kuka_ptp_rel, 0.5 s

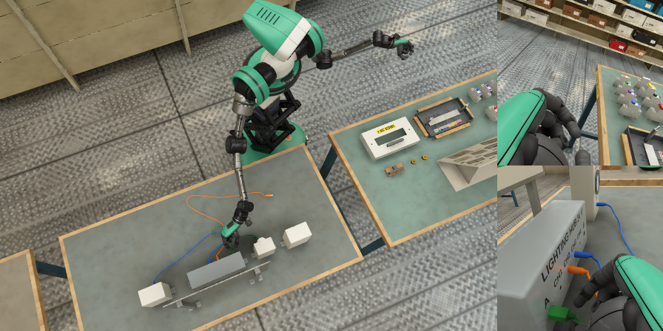R joints 22 37 23 62 -20 -57 106, 463 -768 62, 56 -35 -75, -44 -89 9, 7, tips 15 31 124, 15 63 125, 7 44 74, -10 40 66, -22 39 59. L joints 10 22 42 120 8 -76 73, 443 590 255, 82 1 -58, 0 -100 -2, 6, tips 18 -32 106, 18 -62 108, 6 -43 74, -10 -40 66, -22 -39 60. Torso joints 324. Base. Camera 755 -925 1948, -27 25 -93, 71 71 -1

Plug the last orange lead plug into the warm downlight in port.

R: PTP_REL {A1 -12.87, A2 -1.15, A3 8.47, A4 20.11, A5 5.95, A6 -9.50, A7 -5.34}
R: GRIP(6.0)
R: SET_index({index_x 0.1, index_y -1.3, index_z -0.1})
L: PTP_REL {A1 0.20, A2 0.13, A3 -0.19, A4 -0.04, A5 -0.13, A6 -0.17, A7 0.09}
L: GRIP(6.4)
SET_torso({t1 -0.9})
